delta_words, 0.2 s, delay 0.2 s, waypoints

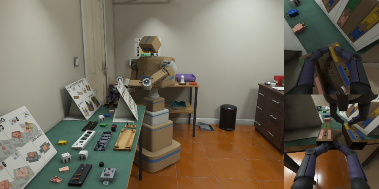R -237 570 2007, -21 25 -94, -97 3 23, 0, tips 0 -5 144, 0 8 145. L -312 539 1925, -41 70 -58, -82 0 57, 13, tips 0 16 146, 0 -14 147. Base. Camera 587, 0 24 97, 100 0 0

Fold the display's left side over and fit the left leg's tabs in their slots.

R right 30 down 1 near 6 tipright 1 open 1t500521488i500465475 L right 30 down 3 near 7 tipright 1 close 3t500498499i500500499 B500499500
